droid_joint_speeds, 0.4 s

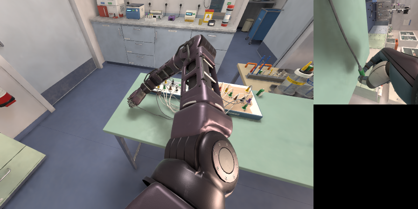R joints -56 113 7 85 16 49 -5, 460 -358 889, 68 18 -71, -25 97 0, 3, tips 13 28 104, 13 50 105, 5 36 57, -8 34 51, -18 33 46. Torso joints 652. Base. Head -56 48. Camera 94 -69 1372, 37 -56 -74, -83 -55 0

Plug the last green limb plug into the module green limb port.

[0.03, 0.00, -0.02, 0.00, -0.01, 0.00, 0.02, 1.00, 0.000, 0.003, -0.001, 0.000, 0.000, 0.000, 0.000, 0.003, 0.001, -0.002, 0.002, -0.003, 0.000, 0.003, -0.002, 0.000, 0.000, 0.000, 0.000, 0.00, 0.00]
